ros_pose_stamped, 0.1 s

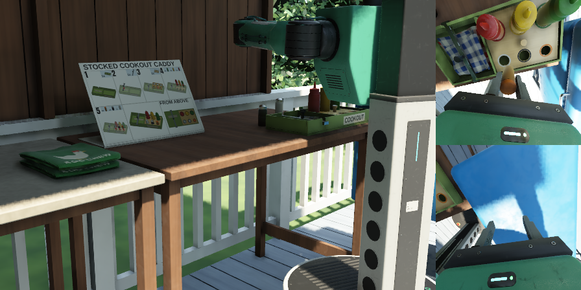R 365 -492 1029, 0 -1 -100, 18 -98 1, 63. L 331 -91 973, 0 1 -100, -6 -100 -1, 30. Base. Camera -1264 1087 1142, 90 -37 -21, -38 -92 0
right_pose: {position: {x: 0.3648, y: -0.4921, z: 1.0290}, orientation: {x: 0.996, y: 0.088, z: -0.001, w: 0.004}}
right_gripper: {position: 0.0633}
left_pose: {position: {x: 0.3308, y: -0.0906, z: 0.9726}, orientation: {x: -1.000, y: 0.030, z: 0.002, w: 0.004}}
left_gripper: {position: 0.0296}
base: {forward: 0.0000, left: 0.0000, turn_left: 0.000}

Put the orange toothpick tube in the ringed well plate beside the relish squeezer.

right_pose: {position: {x: 0.3651, y: -0.4921, z: 1.0293}, orientation: {x: 0.996, y: 0.089, z: -0.001, w: 0.003}}
left_pose: {position: {x: 0.3608, y: -0.1513, z: 0.9662}, orientation: {x: -1.000, y: 0.012, z: 0.000, w: -0.001}}
left_gripper: {position: 0.0237}
base: {forward: 0.0000, left: -0.0001, turn_left: 0.000}
